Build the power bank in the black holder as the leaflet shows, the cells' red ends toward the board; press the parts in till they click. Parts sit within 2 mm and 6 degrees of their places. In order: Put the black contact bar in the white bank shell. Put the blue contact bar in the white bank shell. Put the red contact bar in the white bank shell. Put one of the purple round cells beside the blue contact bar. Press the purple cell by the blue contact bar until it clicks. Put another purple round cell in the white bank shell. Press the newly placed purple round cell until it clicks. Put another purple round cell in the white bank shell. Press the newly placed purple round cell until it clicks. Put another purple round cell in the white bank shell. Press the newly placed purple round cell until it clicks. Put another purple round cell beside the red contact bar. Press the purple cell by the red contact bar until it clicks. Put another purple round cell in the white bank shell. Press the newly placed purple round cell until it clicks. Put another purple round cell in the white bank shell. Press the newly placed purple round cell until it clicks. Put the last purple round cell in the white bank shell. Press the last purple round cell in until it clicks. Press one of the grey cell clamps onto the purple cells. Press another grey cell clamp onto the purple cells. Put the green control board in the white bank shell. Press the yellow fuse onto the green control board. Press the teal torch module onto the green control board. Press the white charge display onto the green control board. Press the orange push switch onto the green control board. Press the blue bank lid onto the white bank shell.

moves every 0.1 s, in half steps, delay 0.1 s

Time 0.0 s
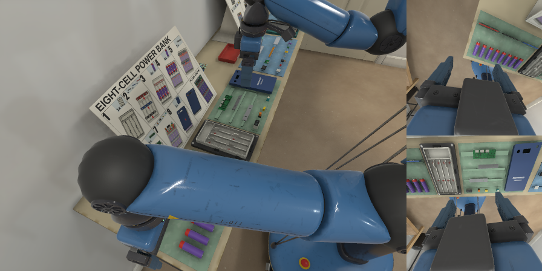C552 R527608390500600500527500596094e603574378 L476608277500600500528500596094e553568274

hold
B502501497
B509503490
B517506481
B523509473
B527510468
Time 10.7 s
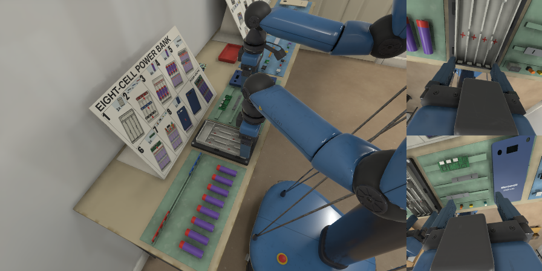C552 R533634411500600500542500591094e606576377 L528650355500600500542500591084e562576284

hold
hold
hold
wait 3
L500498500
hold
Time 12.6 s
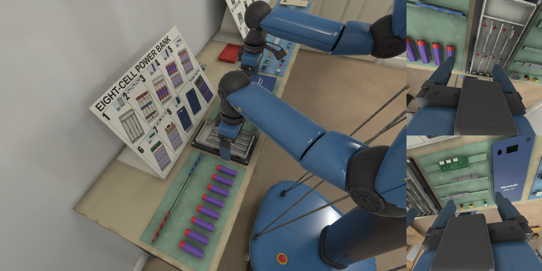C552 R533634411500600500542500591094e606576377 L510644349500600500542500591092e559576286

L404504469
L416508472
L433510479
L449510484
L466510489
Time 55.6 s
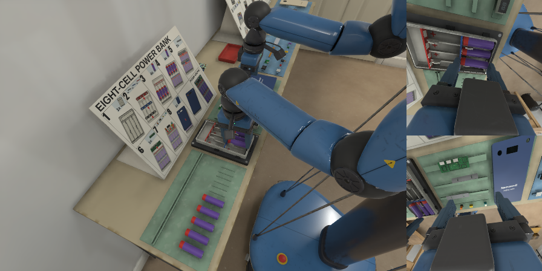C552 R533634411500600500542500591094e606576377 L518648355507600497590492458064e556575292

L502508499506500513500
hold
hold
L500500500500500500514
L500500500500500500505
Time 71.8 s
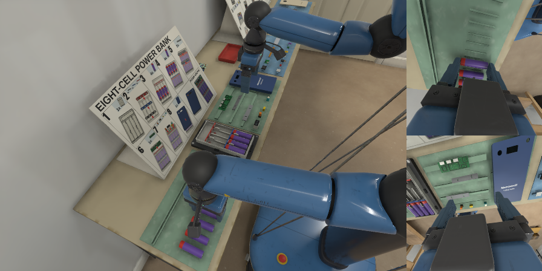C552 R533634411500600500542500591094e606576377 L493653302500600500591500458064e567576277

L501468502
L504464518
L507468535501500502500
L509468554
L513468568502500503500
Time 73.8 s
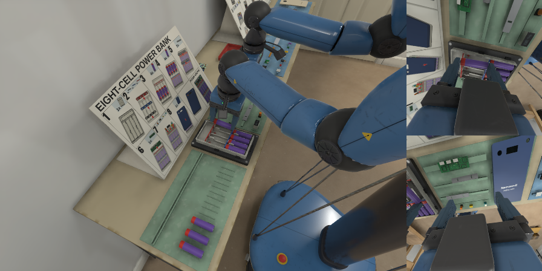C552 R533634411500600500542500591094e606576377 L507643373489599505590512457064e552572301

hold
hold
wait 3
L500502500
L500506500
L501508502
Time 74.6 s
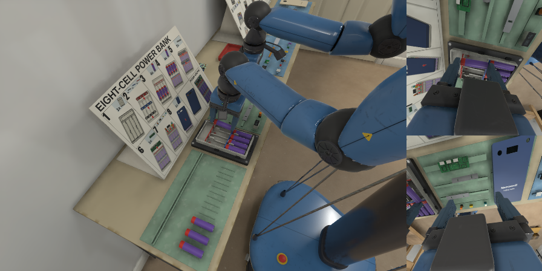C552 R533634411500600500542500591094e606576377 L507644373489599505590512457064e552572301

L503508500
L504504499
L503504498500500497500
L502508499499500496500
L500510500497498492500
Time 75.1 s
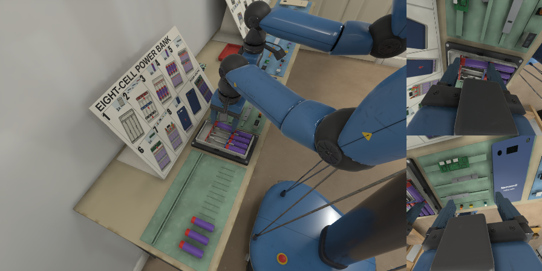C552 R533634411500600500542500591094e606576377 L508646373490599505590511457064e552572301

L498510501494498489500
L497508502493500488500
L498506501496502488500
L500504500497500492500
hold
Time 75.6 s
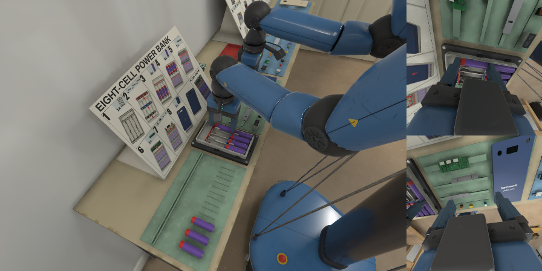C552 R533634411500600500542500591094e606576377 L508649373500600500590500457064e548570306

L502498499500500500500
hold
hold
L500500500500500500514
L500500500500500500505
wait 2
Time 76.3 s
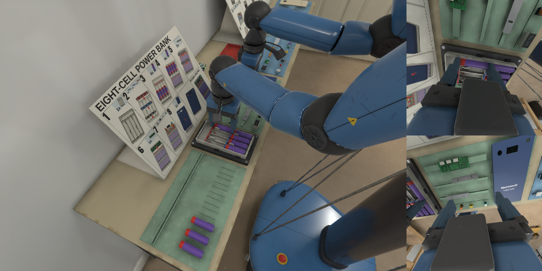C552 R533634411500600500542500591094e606576377 L508649373500600500590500457064e548569307

hold
hold
hold
L500496500
L497494502
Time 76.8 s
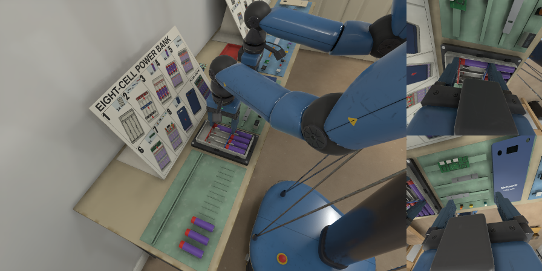C552 R533634411500600500542500591094e606576377 L508649373500600500590500457069e548569307

L487496506
L481500508
L487506506
L495508504
L500506500
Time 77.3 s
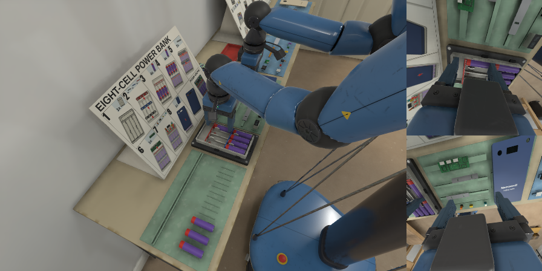C552 R533634411500600500542500591094e606576377 L505649374500600500591500457069e545568309

L500504500
hold
hold
L500496500
L499486498
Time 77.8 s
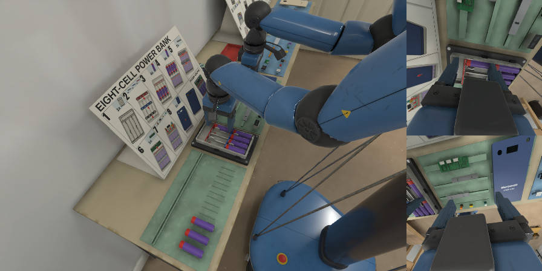C552 R533634411500600500542500591094e606576377 L505649374501600500590499457069e545568310

L496480485
L496480465
L493482447
L489482432500500500506
L484490416
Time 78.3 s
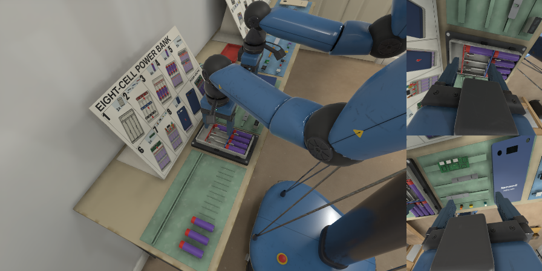C552 R533634411500600500542500591094e606576378 L503644366500600500590500457069e548571303

L482500402
L479504396
L481502395
L482502397
L482502397
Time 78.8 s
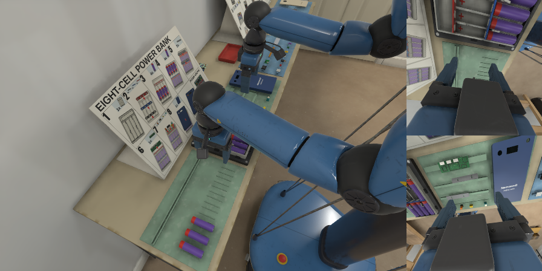C552 R533634411500600500542500591094e606576377 L498643339500600501590500457075e556575286

L481502395
L481504395
L479504396
L481504398
L485508413
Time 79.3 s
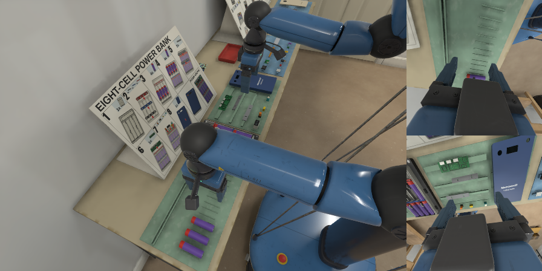C552 R533634411500600500542500591094e606576377 L493644310500600501590500457075e564576278

L487510429
L489512447
L491512463
L495510481
L498508494
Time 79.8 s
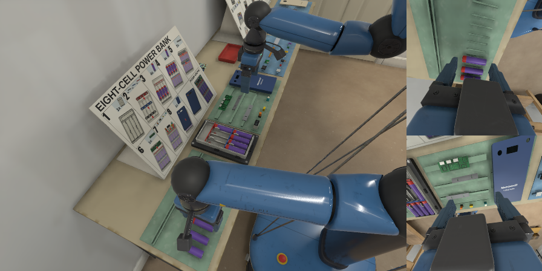C552 R533634411500600500542500591094e606576377 L490647294500600500590500457075e567576277

hold
L500502500
hold
hold
L502510499500498500500
L502522499
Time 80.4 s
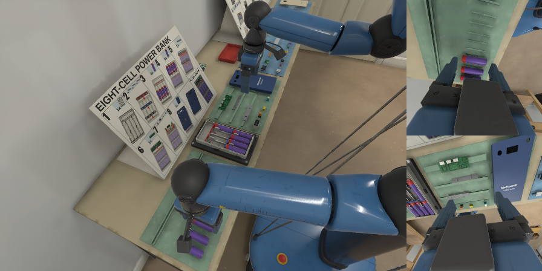C552 R533634411500600500542500591094e606576377 L490648294500600500590500457075e567576277

L500522500
L500514500
L500506500
hold
hold
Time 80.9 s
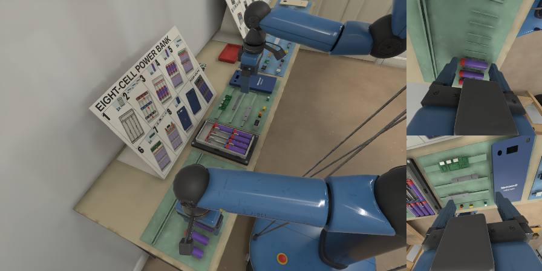C552 R533634411500600500542500591094e606576377 L490653294500600500591500458075e566576277

L500500500500500500460
L500500500500500500460
L500500500500500500460
hold
L500498500500500500460
L502498499500500500490
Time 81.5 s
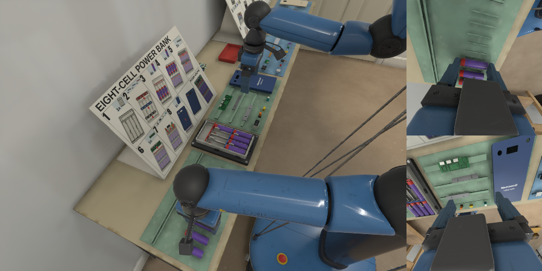C552 R533634411500600500542500591094e606576377 L490653294500600500591500458064e566576277

L502500499500500500490
L500500500500500500490
hold
hold
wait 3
L500484500
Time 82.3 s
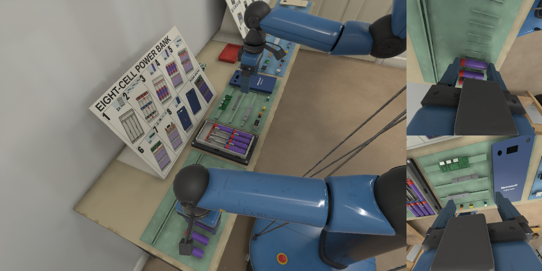C552 R533634411500600500542500591094e606576377 L490653294500600500591500458064e566576277

L501468502
L504464515
L506468531501500502500
L510468548
L513470561501500502500
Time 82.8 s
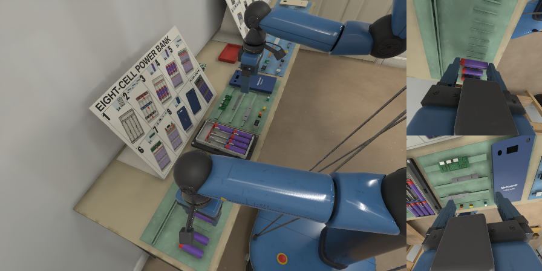C552 R533634411500600500542500591094e606576377 L491645299499600500591501458064e567576277

L515482577502500503500
L518494590502500503500
L520498596502502503500
L520498596504502505500
L519498595504500505500
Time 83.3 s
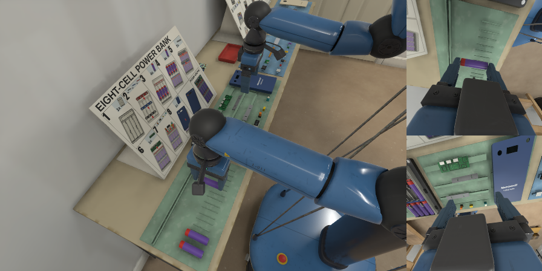C552 R533634411500600500542500591094e606576377 L496641322496600501590504458064e565576277

L520500596502500503500
L518500598502500503500
L518500598504500505500
L518498598505500503500
L519498595504500502500
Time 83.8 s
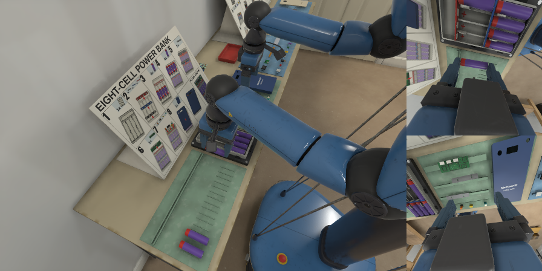C552 R533634411500600500542500591094e606576377 L501641348492600503590509458064e559576285

L516502582502500503500
L512506564502502503500
L510506548
L507504535501500502500
L504506518
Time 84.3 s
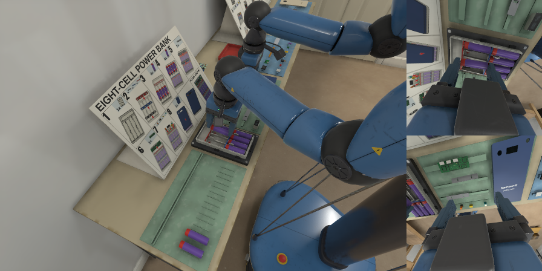C552 R533634411500600500542500591094e606576377 L505643367489599505590512457064e553573296

L501506504
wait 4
L500500500
hold
hold
hold
L500504500
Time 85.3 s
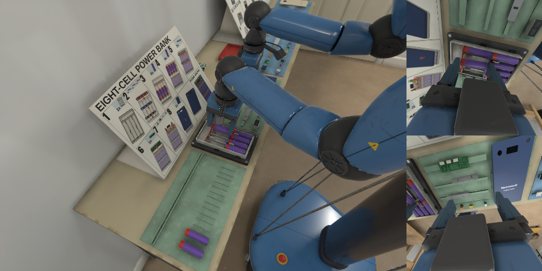C552 R533634411500600500542500591094e606576377 L505644368489599505590512458064e553573298

L500508500
L502508499
L503506498
L503506498
L502506499500500497500
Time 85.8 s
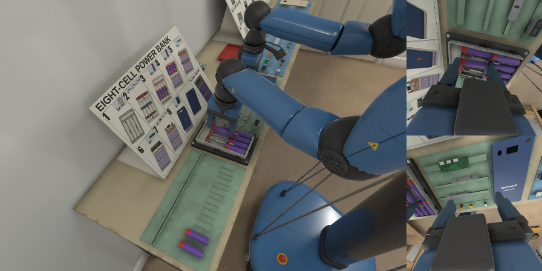C552 R533634411500600500542500591094e606576377 L505646368489599505590512458064e553573298

L502508499499500496500
L500510500495500491500
L498510501493500488500
L497508502493500485500
hold
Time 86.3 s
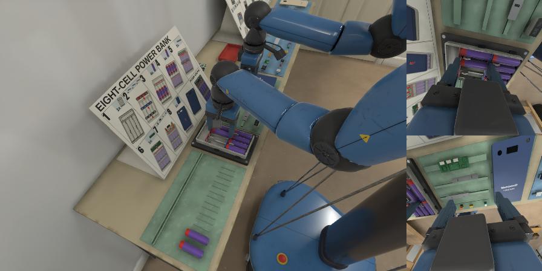C552 R533634411500600500542500591094e606576377 L505648368497600501590503457064e550572301

L498500501498500497500
L500500500
hold
L502500499501500502514
L502500499500500500505
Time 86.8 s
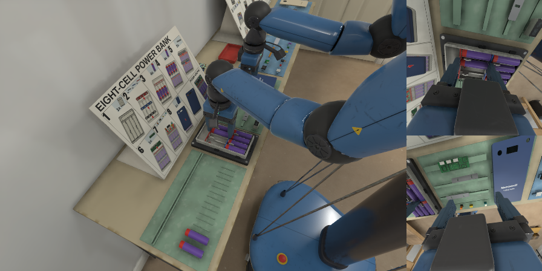C552 R533634411500600500542500591094e606576377 L505649368500600500590500457064e548571304

hold
hold
hold
L500498500
L500494500
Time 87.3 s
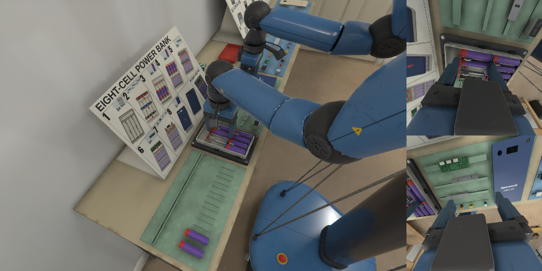C552 R533634411500600500542500591094e606576377 L505649368500600500590500457069e548571304

L492494503
L481498508
L482502509
L491508505
L500508500
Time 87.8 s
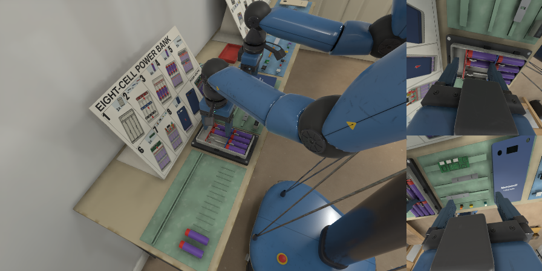C552 R533634411500600500542500591094e606576377 L502649370500600500590500457069e546569306

L502504499
hold
L499506498
hold
hold
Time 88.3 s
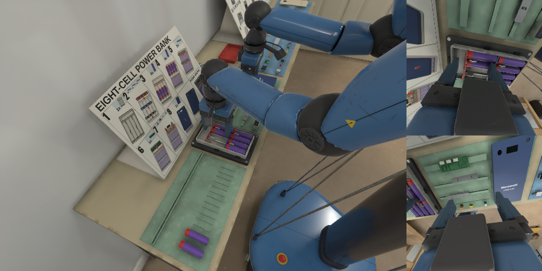C552 R533634411500600500542500591094e606576377 L502649370501600500590499457069e545569306

L500496497501500502500
L499486496
L496480482
L494480464
L491482446
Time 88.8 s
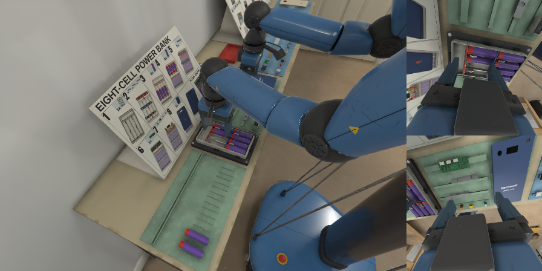C552 R533634411500600500542500591094e606576377 L502646367500600500590500457069e547570304

L487484432500500500506
L485490413
L482498400
L480504394
L478504392
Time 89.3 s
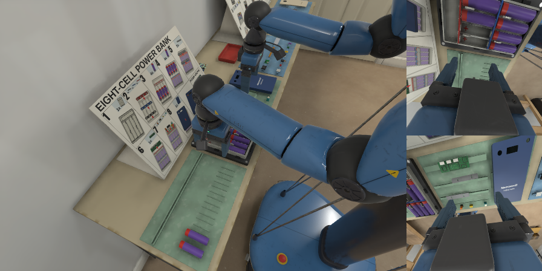C552 R533634411500600500542500591094e606576377 L497643344500600501590500457075e553574290

L480502391
L480502391
L480502394
L478504392
L478504392
